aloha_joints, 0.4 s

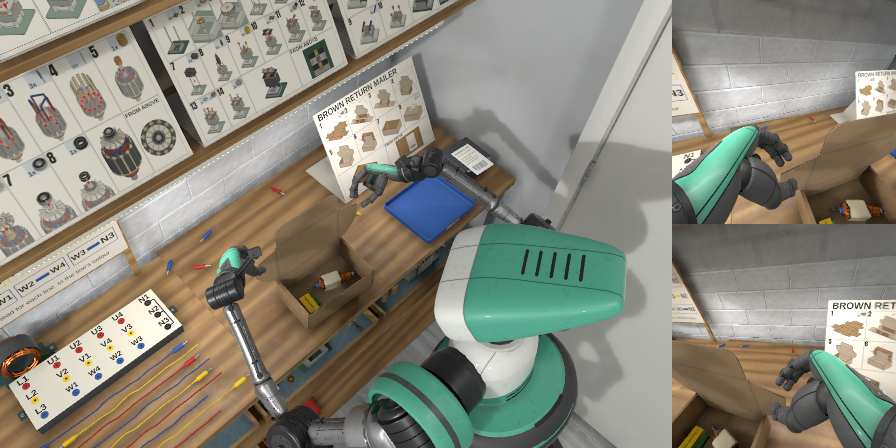R joints 38 46 -16 108 64 -66 47, 572 -181 214, 7 65 -76, 100 -9 2, 24, tips 15 27 124, 24 66 126, 6 66 125, -10 40 66, -21 39 59. L joints 43 27 -10 96 59 -79 30, 595 151 211, -5 -64 -76, -100 7 0, 24, tips 15 -27 124, 24 -66 125, 6 -66 125, -10 -40 66, -22 -39 60. Torso joints 236. Base. Camera -110 576 1410, 44 -43 -79, -69 -73 1
[0.758, 0.465, -0.170, 1.679, 1.023, -1.377, 0.520, 0.25, 0.015, -0.027, 0.124, 0.024, -0.066, 0.125, 0.006, -0.066, 0.125, -0.010, -0.040, 0.066, -0.022, -0.039, 0.060, 0.668, 0.799, -0.286, 1.878, 1.120, -1.146, 0.813, 0.25, 0.015, 0.027, 0.124, 0.024, 0.066, 0.126, 0.006, 0.066, 0.125, -0.010, 0.040, 0.066, -0.021, 0.039, 0.059, 0.236, 0.000, 0.000, 0.000]

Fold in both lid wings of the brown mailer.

[0.719, 0.451, -0.186, 1.703, 0.991, -1.343, 0.535, 0.25, 0.015, -0.028, 0.124, 0.024, -0.066, 0.125, 0.006, -0.066, 0.125, -0.010, -0.040, 0.066, -0.021, -0.039, 0.060, 0.658, 0.768, -0.320, 1.872, 1.080, -1.119, 0.816, 0.24, 0.015, 0.027, 0.124, 0.024, 0.065, 0.125, 0.006, 0.066, 0.125, -0.010, 0.040, 0.067, -0.021, 0.040, 0.059, 0.236, 0.000, 0.000, 0.000]
